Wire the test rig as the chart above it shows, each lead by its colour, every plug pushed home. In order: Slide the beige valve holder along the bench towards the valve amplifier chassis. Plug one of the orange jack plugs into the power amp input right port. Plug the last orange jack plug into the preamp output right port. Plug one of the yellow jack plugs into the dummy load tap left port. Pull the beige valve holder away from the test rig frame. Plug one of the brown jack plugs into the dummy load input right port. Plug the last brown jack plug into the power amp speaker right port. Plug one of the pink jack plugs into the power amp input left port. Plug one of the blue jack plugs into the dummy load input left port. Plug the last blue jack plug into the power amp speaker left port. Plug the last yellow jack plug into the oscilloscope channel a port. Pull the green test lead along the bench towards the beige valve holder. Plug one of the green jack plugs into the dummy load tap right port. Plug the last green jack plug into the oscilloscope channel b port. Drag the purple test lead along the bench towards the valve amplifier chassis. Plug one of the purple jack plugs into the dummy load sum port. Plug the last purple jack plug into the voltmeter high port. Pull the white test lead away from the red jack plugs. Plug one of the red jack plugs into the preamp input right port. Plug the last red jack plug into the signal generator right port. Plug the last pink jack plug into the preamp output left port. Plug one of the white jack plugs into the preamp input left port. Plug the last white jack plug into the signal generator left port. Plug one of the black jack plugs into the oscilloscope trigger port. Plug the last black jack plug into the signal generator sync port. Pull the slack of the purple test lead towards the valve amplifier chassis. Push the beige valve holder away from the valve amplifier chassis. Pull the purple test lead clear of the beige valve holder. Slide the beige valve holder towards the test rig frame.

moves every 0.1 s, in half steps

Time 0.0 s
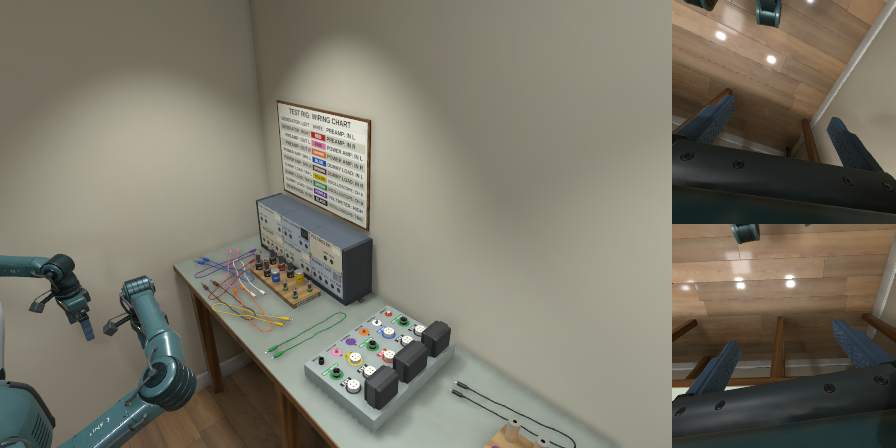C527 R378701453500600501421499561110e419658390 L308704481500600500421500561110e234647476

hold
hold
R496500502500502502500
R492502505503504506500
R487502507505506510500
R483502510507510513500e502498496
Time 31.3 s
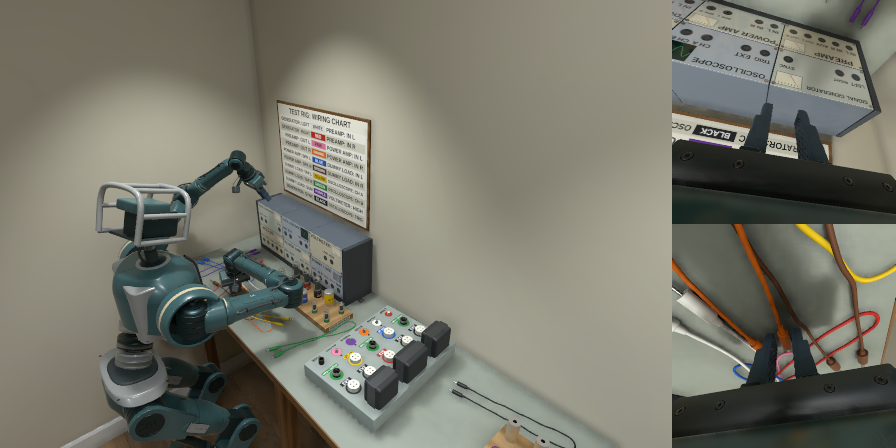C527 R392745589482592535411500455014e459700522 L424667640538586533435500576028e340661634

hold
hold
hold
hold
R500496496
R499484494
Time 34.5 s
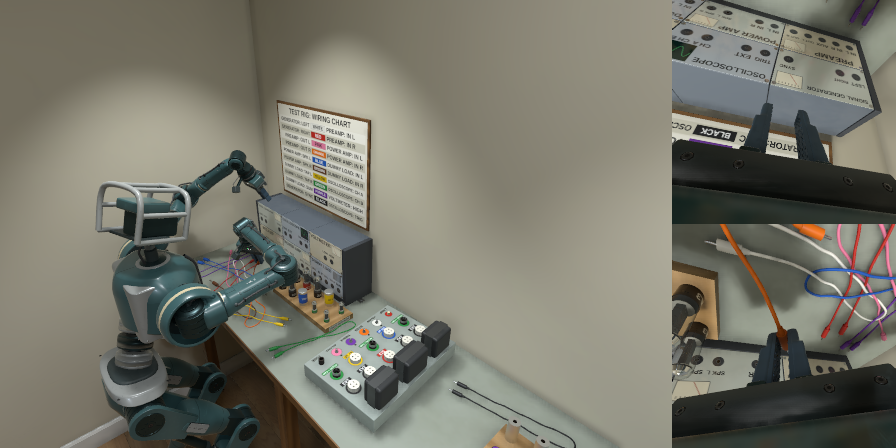C527 R417721607513592538405500533010e455681527 L424667640538586533435500576028e340661634

R535502527500534500500
R535500527500534500500
R535500527500534498500
R535502529500534498500
R535502527502534500500
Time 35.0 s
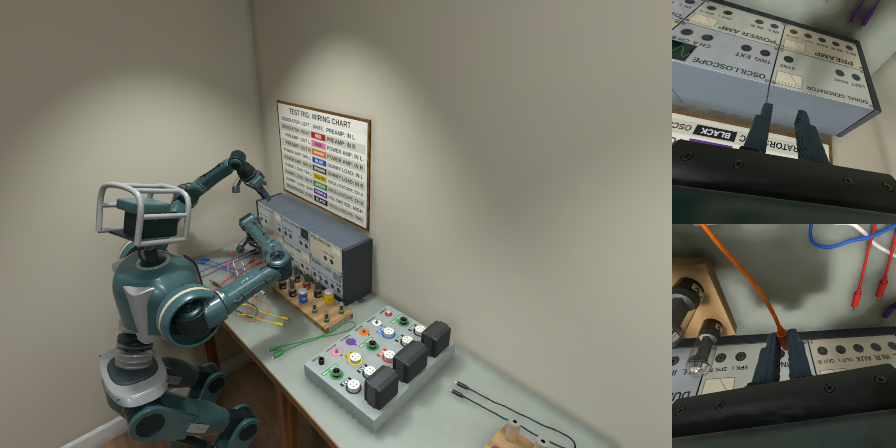C527 R426722615525592531421500562010e450680533 L424667640538586533435500576028e340661634

R534508525502530500500
R530514523500524500500
R526524522500514500500
R524532520500506498500
R520536518
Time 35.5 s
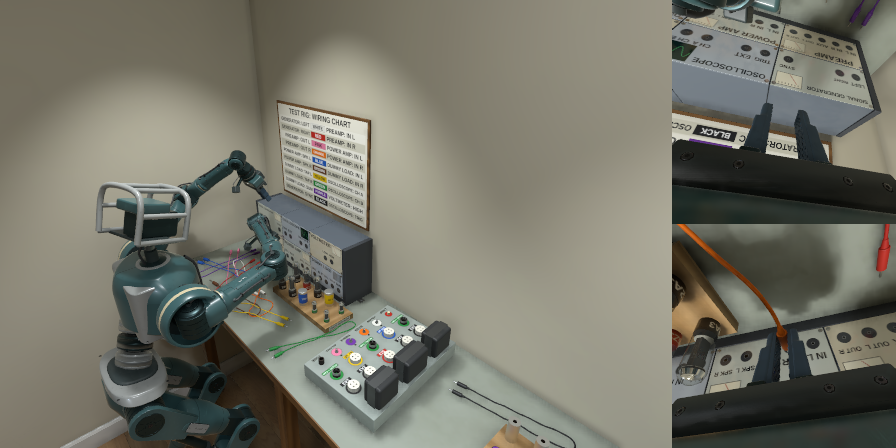C527 R434727621530592526434500575010e445683537 L424667640538586533435500576028e340661634

R518536516
R513526513502500500500
R509518507
R504508504
hold
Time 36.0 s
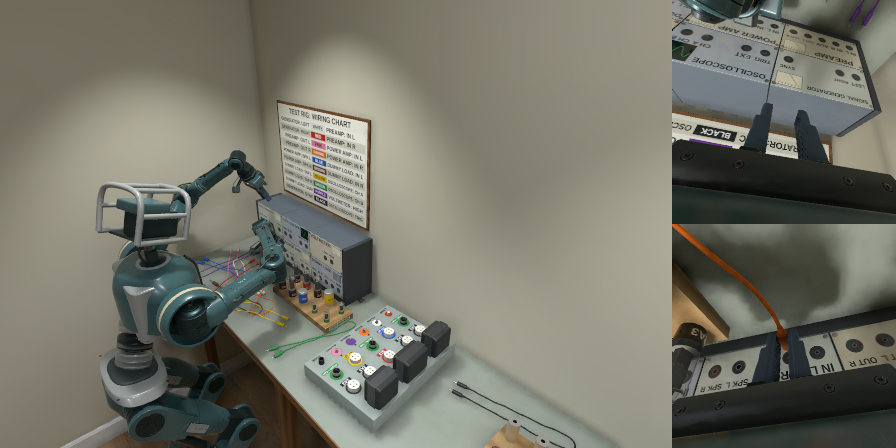C527 R438733624531591527434500576010e444687538 L424667640538586533435500576028e340661634

hold
hold
hold
hold
R504500502
